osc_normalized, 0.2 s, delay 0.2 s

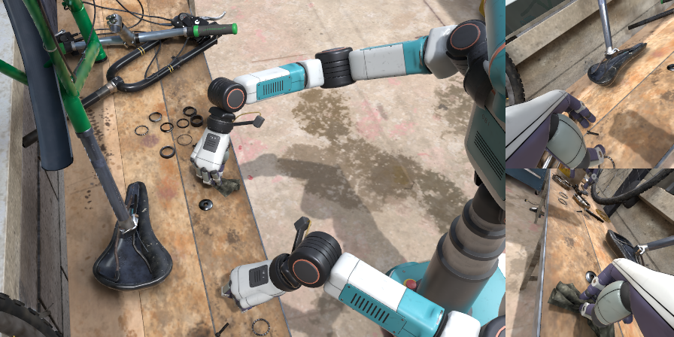R 647 -219 771, 0 0 -100, 62 78 0, 0, tips 14 39 124, 24 50 120, 6 53 124, -8 30 73, -17 31 64. L 650 141 859, -3 -15 -99, -98 20 0, 37, tips 15 -21 122, 24 -74 123, 6 -74 122, -9 -31 78, -18 -32 71. Camera 774 650 1845, -16 -63 -76, -97 24 0

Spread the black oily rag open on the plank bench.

[0.001, 0.026, 0.099, 0.000, 0.001, -0.020, 1.00, 0.000, 0.000, 0.000, 0.000, 0.000, 0.000, 0.000, 0.000, 0.000, 0.001, -0.004, -0.013, -0.002, -0.001, -0.008, 0.000, 0.000, 0.000, 0.000, 0.000, 0.000, 0.18, 0.000, 0.000, 0.000, 0.000, 0.000, 0.000, 0.000, 0.000, 0.000, 0.000, 0.000, 0.000, 0.000, 0.000, 0.000]
